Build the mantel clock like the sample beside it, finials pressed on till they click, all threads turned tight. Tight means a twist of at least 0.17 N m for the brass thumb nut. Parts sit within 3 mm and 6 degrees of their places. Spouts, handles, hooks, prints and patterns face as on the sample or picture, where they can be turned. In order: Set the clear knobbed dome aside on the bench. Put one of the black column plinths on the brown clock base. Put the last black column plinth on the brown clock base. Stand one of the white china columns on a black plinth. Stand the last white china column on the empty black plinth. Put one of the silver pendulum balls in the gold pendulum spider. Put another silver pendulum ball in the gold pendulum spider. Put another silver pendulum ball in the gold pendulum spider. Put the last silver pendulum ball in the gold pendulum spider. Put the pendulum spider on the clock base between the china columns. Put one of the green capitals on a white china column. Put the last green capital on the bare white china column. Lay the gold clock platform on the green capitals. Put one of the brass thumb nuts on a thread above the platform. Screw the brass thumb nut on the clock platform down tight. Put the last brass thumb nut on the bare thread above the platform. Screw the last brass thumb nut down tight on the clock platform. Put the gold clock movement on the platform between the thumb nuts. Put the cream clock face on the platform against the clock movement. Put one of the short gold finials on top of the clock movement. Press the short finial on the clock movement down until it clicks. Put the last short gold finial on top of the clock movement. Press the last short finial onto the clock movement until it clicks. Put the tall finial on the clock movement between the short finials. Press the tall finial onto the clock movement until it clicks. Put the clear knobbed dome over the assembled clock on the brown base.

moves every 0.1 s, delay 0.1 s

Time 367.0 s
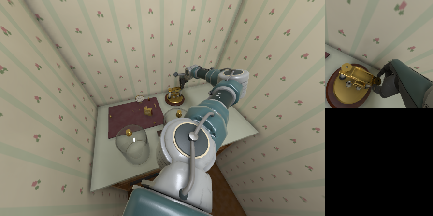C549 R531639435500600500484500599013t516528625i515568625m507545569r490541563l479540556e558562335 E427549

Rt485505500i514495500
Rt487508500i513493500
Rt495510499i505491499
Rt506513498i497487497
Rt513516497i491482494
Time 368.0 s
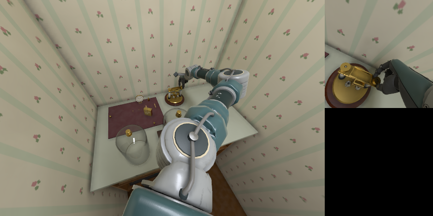C549 R531639435500600500485500599002t504535625i527560625m507545569r490541563l479540556e558562335 E427549

Ri494485493
Rt515517494i495484494
hold
Rt514520493i498483494
Rt506500500i497501500
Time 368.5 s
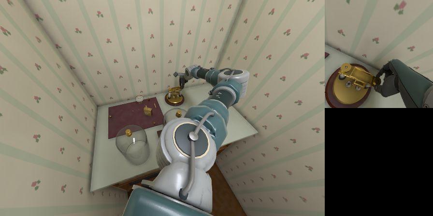C549 R531639435500600500485500599008t511531625i517564625m507545569r490541563l479540556e558562335 E427549

Rt505498499i498503499
Rt503496499i499504499
Rt499497499i502503499
Rt492499500i508501500
Rt486503500i513497500
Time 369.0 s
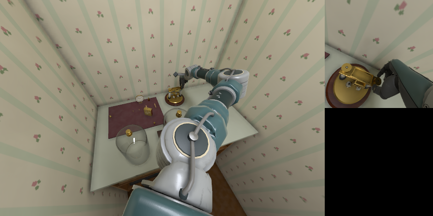C549 R531639435500600500485500599014t515527624i516568624m507545569r490541563l479540556e558562335 E427549

Rt485507500i513493500
Rt492509500i508492500
Rt502512500i500489499
Rt511515498i493484496
Rt514517497i491481494
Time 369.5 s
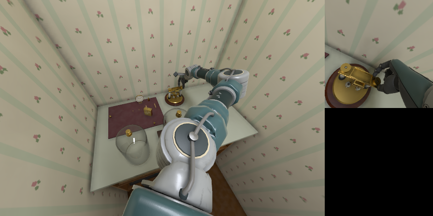C549 R531639435500600500485500599002t502535625i530561625m507545569r490541563l479540556e558562335 E427549

Rt515512498i492485495
Rt515511498
Rt515512496i493487494
Rt515514496
Rt515515494i494486493
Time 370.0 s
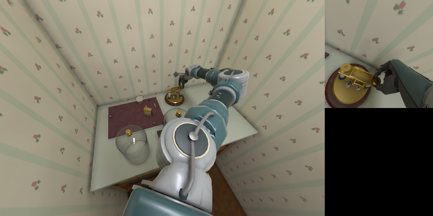C549 R531639435500600500485500599003t505534625i525560625m507545569r490541563l479540556e558562335 E427549

Rt515517494
Rt515518493i496484493
hold
Rt512520493i499482494
Rt505499500i498502500
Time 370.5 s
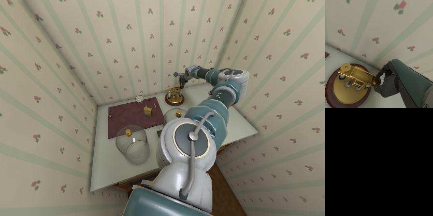C549 R531639435500600500485500599008t513531625i517564625m507545569r490541563l479540556e558562335 E427549

Rt503496500i498505500
Ri500504500
Rt495498500i505502500
Rt488502500i511498500
Rt485506500i514494500
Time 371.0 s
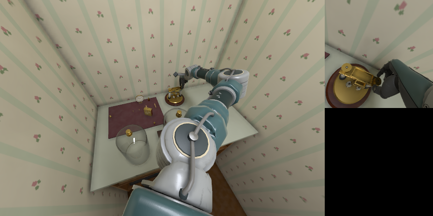C549 R531639435500600500485500599014t514527625i518569625m507545569r490541563l479540556e558562335 E427549

Rt488508500i511492500
Rt497510499i503491499
R499499498t508514498i495486496
Rt514517497i491482494
Rt516512498i493487495
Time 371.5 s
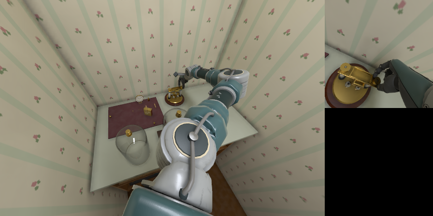C549 R531639435500600500485500599000t502537625i529559625m507545569r490541563l479540556e558562335 E427549

hold
Rt516512497
Rt515513496i494487494
Rt515515495i494486494
Rt515516494i494485494
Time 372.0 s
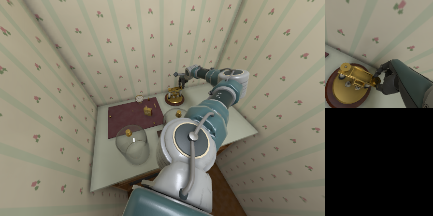C549 R531639435500600500485500599004t505534625i524561625m507545569r490541563l479540556e558562335 E427549

hold
Rt514519493i496483494
Rt513520493
Rt507500500i496501500
Rt504497499i498504499
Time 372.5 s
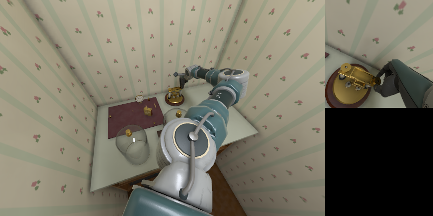C549 R531639435500600500485500599009t513531625i516564626m507545569r490541563l479540556e558562335 E427549

Rt502496499i499504499
Rt498497499i503503499
Rt491500500i509500500
Rt486505500i514496500
Rt486508500i513493500
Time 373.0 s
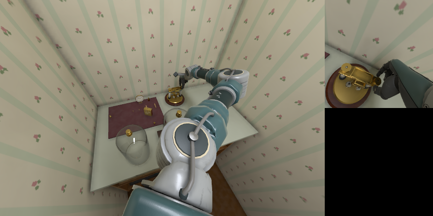C549 R531639435500600500485500599014t510527624i521568625m507545569r490541563l479540556e558562335 E427549

Rt493509500i506492500
Rt504512499i498488498
Rt512516498i492483495
Rt514517497i492482494
Rt515511498i494487495
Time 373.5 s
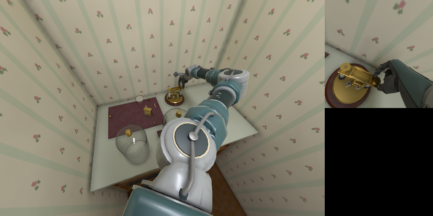C549 R531639435500600500485500599000t503537625i528559625m507545569r490541563l479540556e558562335 E427549

Rt515511497i494488495
Rt515512496i493487494
Rt515514496
Rt515515495i494486494
Rt515517494
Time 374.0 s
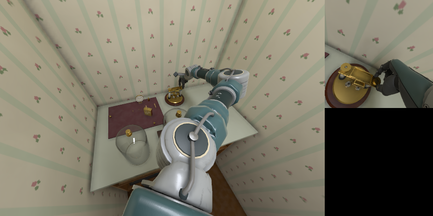C549 R531639435500600500485500599004t505534624i524561625m507545569r490541563l479540556e558562335 E427549

Rt515518493i495484493
hold
Rt512520493i499482494
Rt505499500i499502500
Rt503496500i500505500
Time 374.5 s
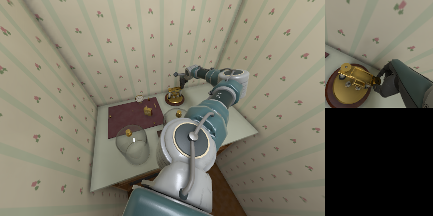C549 R531639435500600500485500599009t515531625i515565625m507545569r490541563l479540556e558562335 E427549

Rt499496500i501504500
Rt493498500i506501500
Rt487502500i512497500
Rt485507500i514494500
Rt490508499i510492499
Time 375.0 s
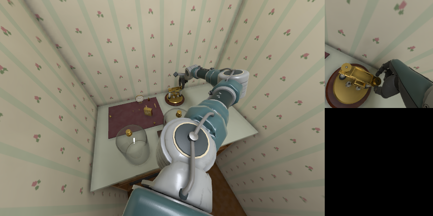C549 R531639435500600500485500599012t507528625i524567625m507545569r490541563l479540556e558562335 E427549

Rt499511499i501490498
Rt510515498i494485496
Rt514517497i491481494
Rt516512498i493485495
Ri494488495
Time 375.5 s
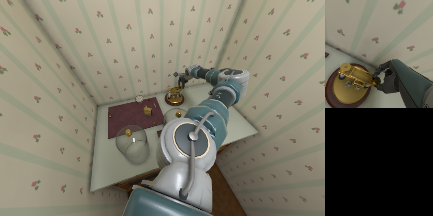C549 R531639435500600500485500599000t503536625i528558625m507545569r490541563l479540556e558562335 E427549

Rt515512497i493487495
Rt515514496i493487494
Rt514516494i493486493
Rt514517493i494485493
Rt513519493i495484494
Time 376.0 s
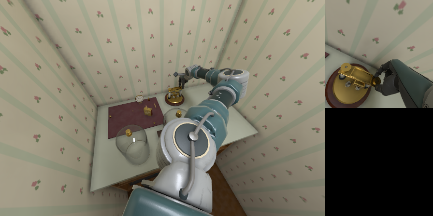C549 R531639435500600500485500599006t508532625i523562625m507545569r490541563l479540556e558562335 E427549

Rt512520493i497483494
hold
Rt502500500i497501500
Rt501497500i498504500
Rt500496499i499505499
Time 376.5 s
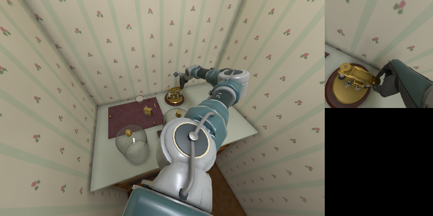C549 R531639435500600500485500599010t516530625i515565625m507545569r490541563l479540556e558562335 E427549

Rt496498499i504503499
Rt489501500i510500500
Rt485505500i514495500
Rt487507500i512493500
Rt496509499i505491499
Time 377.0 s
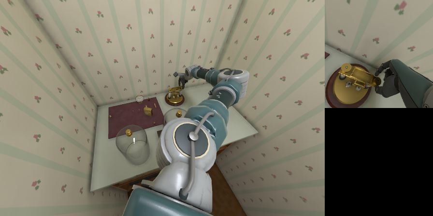C549 R531639435500600500485500599010t504530625i527566625m507545569r490541563l479540556e558562335 E427549

Rt506513499i496487498
Rt513517497i492482495
Rt516512499i493485496
Rt515511498i494488495
hold
